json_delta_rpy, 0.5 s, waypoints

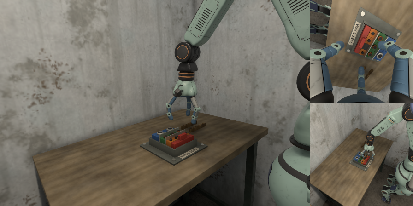R 373 95 157, 6 4 -100, 100 -8 6, 89, tips 0 -53 147, 44 26 146, -46 27 146. Base. Camera -130 624 397, 77 -59 -24, -62 -78 -6

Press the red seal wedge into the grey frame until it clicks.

{"arm": {"position": {"x": -25.8, "y": 0.3, "z": 51.8}, "rotation": {"roll": -0.1, "pitch": 0.3, "yaw": 0.0}, "grip": 0.62, "thumb": {"thumb_x": 0.0, "thumb_y": 0.8, "thumb_z": -0.3}, "index": {"index_x": 0.8, "index_y": 0.2, "index_z": -0.2}, "middle": {"middle_x": -0.2, "middle_y": 0.1, "middle_z": -0.1}}, "base": {"forward": 0.1, "left": 0.0, "turn_left": 0.0}}
